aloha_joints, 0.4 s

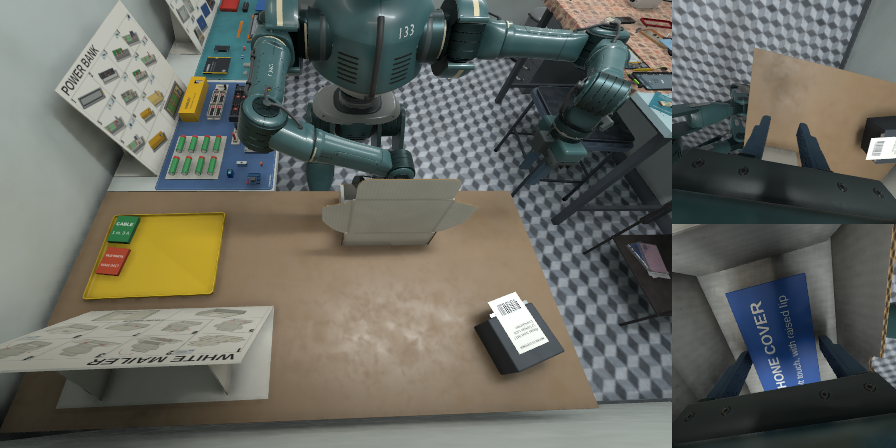R joints 90 6 -109 95 -91 71 0, 380 40 24, -1 -1 -100, -100 1 1, 93. L joints 107 79 -95 116 -81 99 -53, 371 362 201, 0 -2 -100, 100 -1 0, 38. Torso joints 361. Base. Camera 821 -134 726, -51 5 -86, 4 100 4
[1.876, 1.382, -1.661, 2.030, -1.413, 1.723, -0.924, 0.34, 1.572, 0.104, -1.902, 1.665, -1.592, 1.246, -0.002, 0.84, 0.361, 0.000, 0.000, 0.000]

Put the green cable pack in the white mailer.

[1.874, 1.381, -1.663, 2.031, -1.415, 1.721, -0.922, 0.34, 1.731, 0.226, -1.792, 1.807, -1.450, 1.361, -0.016, 0.84, 0.362, 0.000, 0.000, 0.000]
